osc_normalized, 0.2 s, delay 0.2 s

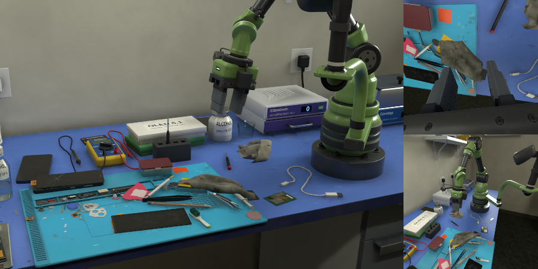R 263 171 167, 15 12 -98, -57 -80 -19, 43. Camera -123 1282 529, 35 -87 -34, -92 -38 2

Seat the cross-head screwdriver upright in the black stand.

[0.013, -0.164, -0.205, -0.002, 0.083, -0.247, 0.32]
